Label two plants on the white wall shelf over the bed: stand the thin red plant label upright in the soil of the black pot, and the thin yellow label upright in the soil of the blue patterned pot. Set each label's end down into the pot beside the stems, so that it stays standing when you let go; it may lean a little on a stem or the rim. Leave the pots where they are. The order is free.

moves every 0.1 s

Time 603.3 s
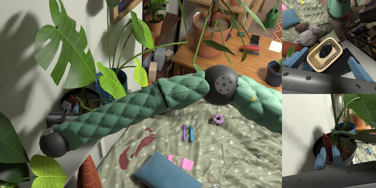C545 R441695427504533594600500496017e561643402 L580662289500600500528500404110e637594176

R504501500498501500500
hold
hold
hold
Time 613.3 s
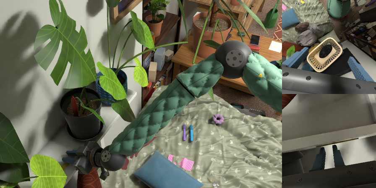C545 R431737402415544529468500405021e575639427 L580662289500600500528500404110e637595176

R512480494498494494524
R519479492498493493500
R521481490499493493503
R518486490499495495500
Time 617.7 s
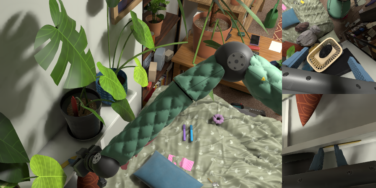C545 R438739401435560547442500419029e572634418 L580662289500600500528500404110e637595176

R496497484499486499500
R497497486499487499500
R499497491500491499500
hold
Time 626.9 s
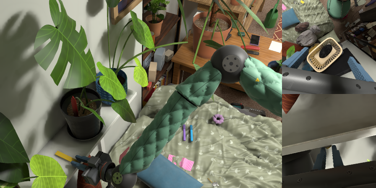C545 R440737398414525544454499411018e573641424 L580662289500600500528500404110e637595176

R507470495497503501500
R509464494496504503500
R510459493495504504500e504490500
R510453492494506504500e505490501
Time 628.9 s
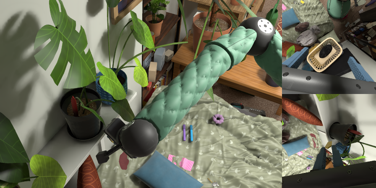C545 R482683384466578553434440546018e593629443 L580662289500600500528500404110e637595176

R532505521478533504500e510520522
R531504527480534505500e513521524
R529503531482535505500e516522525
R526500536484536505500e517522524
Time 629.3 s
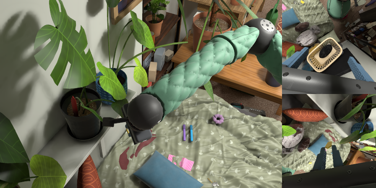C545 R494685394482590540470456584018e601638455 L580662289500600500528500404110e637595176

R523497541485537506500e519522524
R518496546487536506500e519523523
R514495552489537506500e518524521
R508494556492536506500
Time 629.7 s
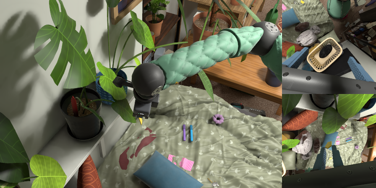C545 R501684414492596528522474594018e612649467 L580662289500600500528500404110e637595176

R503494559493536506500
R498495559495535506500
R494498556496533506500e502510504
R489500551497530505500
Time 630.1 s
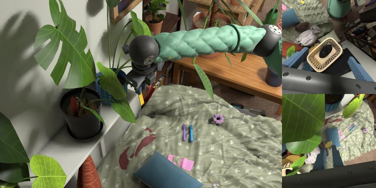C545 R500683438497597522567486573018e618655472 L580662289500600500528500404110e637595175

R487502546498528505500
R484502541499526505500
R482502535499524505500
R481502531499522504500e481492487
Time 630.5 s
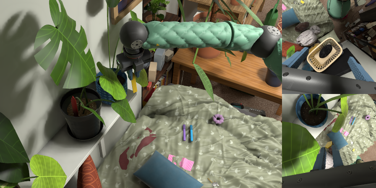C545 R493685457499598519590493542018e617655472 L580662289500600500528500404110e637595175

R481503528499520503500
R480504525499519503500
R480503523500519504500
R481503521500517504500
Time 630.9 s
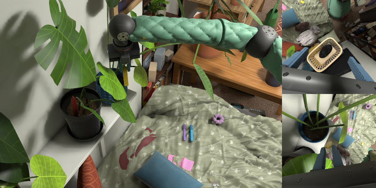C545 R485687468500598518599497514018e611652467 L580662289500600500528500404110e637595175

R482502518500515503500
R486502513500512502500
R491500508500508502500
R498499504
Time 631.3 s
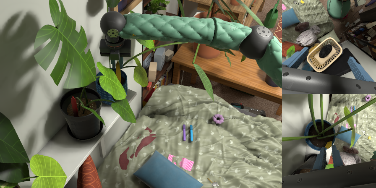C545 R478689475501599517600500496018e605650463 L580662289500600500528500404110e637595175

hold
R503497499500501500500
hold
hold
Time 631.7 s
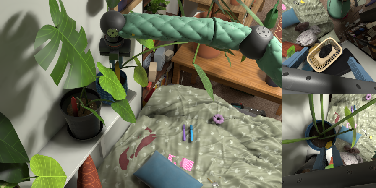C545 R478689475500599517600501495018e605649462 L581662289500600500528500404110e637595175

hold
hold
hold
R503498499
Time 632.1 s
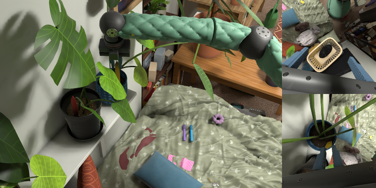C545 R477689475500599517600500495018e605649462 L580662289500600500528500404110e637595175

hold
hold
hold
hold
R502501500
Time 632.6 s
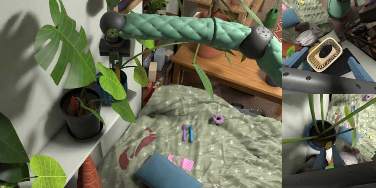C545 R477689475500599517600500495018e605650462 L580662289500600500528500404110e637595175

R503505501500502500500
R504509503e490498492
R504512504499502500500
R504513504
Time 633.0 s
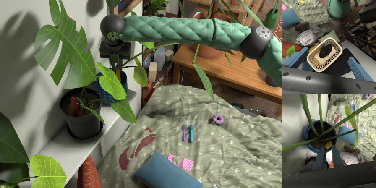C545 R478694476501599516600500492018e605650463 L580662289500600500528500404110e637595175

R505514505
R504510503
R503505501
R503501499
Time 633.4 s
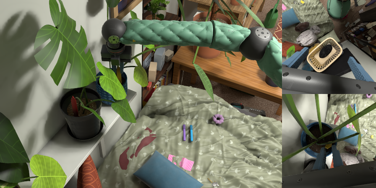C545 R478699478501599516600500492018e606652464 L580662289500600500528500404110e637595175

hold
hold
hold
R502498500500500500509
hold
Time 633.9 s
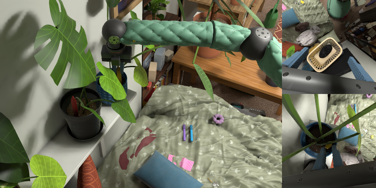C545 R478699478501599516600500492018e606652464 L580662289500600500528500404110e637595175

R502499499
R503500499500500500509
R503500499
R503500499500501500509
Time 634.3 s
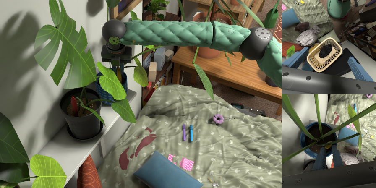C545 R478700478501599516600500492018e606652464 L580662289500600500528500404110e637595175

R503498499500500500500
R502497499500500500509
R502497499
hold
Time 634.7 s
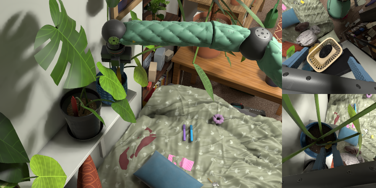C545 R478700478501599516600500492018e606652464 L580662289500600500528500404110e637595175

hold
hold
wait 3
R503498499500500500510
R503498499500500500508
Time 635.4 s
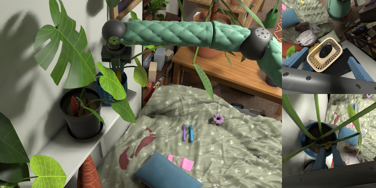C545 R478700478501599516600500492024e606652464 L580662289500600500528500404110e637595175

hold
hold
hold
hold
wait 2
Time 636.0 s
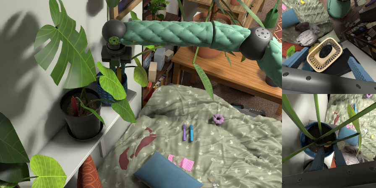C545 R479700478501599516600500492026e606652464 L580662289500600500528500404110e637595175

R502495498
R503492497
R506488494
R510485491
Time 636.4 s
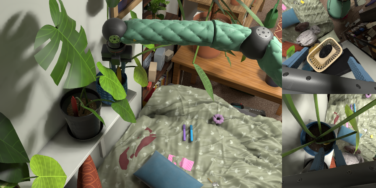C545 R479697477501599516600500492026e607651464 L580662289500600500528500404110e637595175

R517480486
R525477481500500500510
R532477474501500500500
R537478469502499499522e513506510
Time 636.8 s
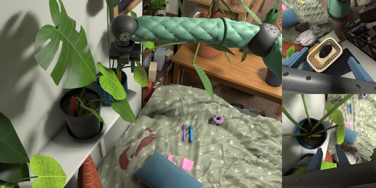C545 R489689468501598517600501492046e614652469 L580662289500600500528500404110e637595175

R540481465503498499500
R540485464504498499512
R540487462505497499500
R538489463505497499504
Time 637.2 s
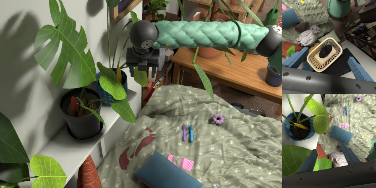C545 R505683453500597524600501496070e623657475 L580662289500600500528500404110e637595175

R531492470504497499500
R521494479503498499500
R512497490
R505498496
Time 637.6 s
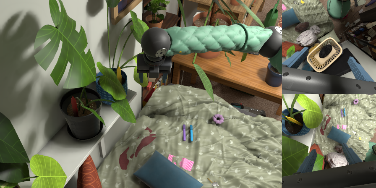C545 R512681446500596528600500498070e626660477 L580662289500600500528500404110e637595175

hold
hold
hold
hold
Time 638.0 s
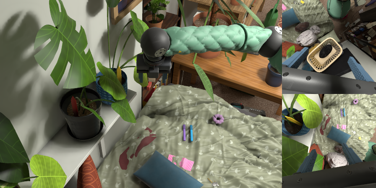C545 R512681446501596527600500498070e626660477 L580662289500600500528500404110e637595175

hold
hold
hold
hold
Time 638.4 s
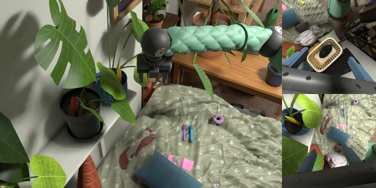C545 R512681446501596527600500498070e626660477 L580662289500600500528500404110e637595175

hold
hold
hold
hold
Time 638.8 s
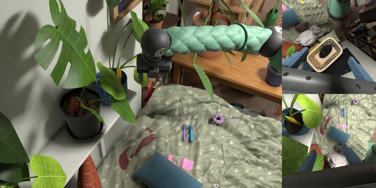C545 R512681446501596527600500498070e626660477 L580662289500600500528500404110e637595175

done
